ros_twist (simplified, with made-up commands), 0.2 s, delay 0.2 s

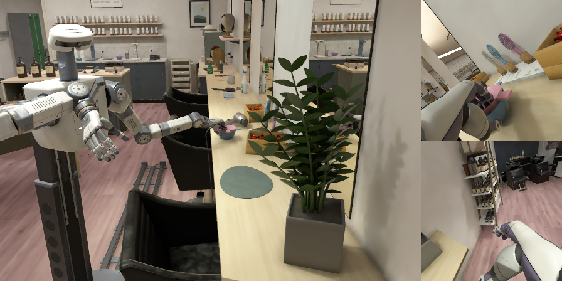R 499 -265 354, 67 30 -68, 37 -93 -4, 96, tips 15 -12 123, 21 106 124, 4 106 125, -13 107 122, -28 104 102. L 360 849 52, 24 45 -86, -34 -79 -51, 26, tips 15 -26 124, 21 -68 125, 4 -67 125, -13 -68 122, -27 -69 110. Base. Camera 1182 -1070 710, -40 86 -32, 91 42 -1

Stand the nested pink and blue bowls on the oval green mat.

right_twist: {linear: {x: 0.000, y: 0.000, z: 0.000}, angular: {x: 0.00, y: 0.00, z: 0.00}}
right_gripper: {position: 0.096}
right_thumb: {thumb_x: 0.000, thumb_y: 0.000, thumb_z: 0.000}
right_index: {index_x: 0.000, index_y: 0.000, index_z: 0.000}
right_middle: {middle_x: 0.000, middle_y: 0.000, middle_z: 0.000}
right_ring: {ring_x: 0.000, ring_y: 0.000, ring_z: 0.000}
right_little: {little_x: 0.000, little_y: 0.000, little_z: 0.000}
left_twist: {linear: {x: 0.000, y: 0.000, z: 0.000}, angular: {x: 0.00, y: 0.00, z: 0.00}}
left_gripper: {position: 0.016}
left_thumb: {thumb_x: 0.000, thumb_y: 0.000, thumb_z: 0.000}
left_index: {index_x: 0.000, index_y: 0.012, index_z: 0.001}
left_middle: {middle_x: 0.000, middle_y: 0.013, middle_z: 0.000}
left_ring: {ring_x: 0.000, ring_y: 0.013, ring_z: 0.000}
left_little: {little_x: 0.000, little_y: 0.013, little_z: 0.000}
cmd_vel: {linear: {x: 0.000, y: 0.000}, angular: {z: 0.00}}
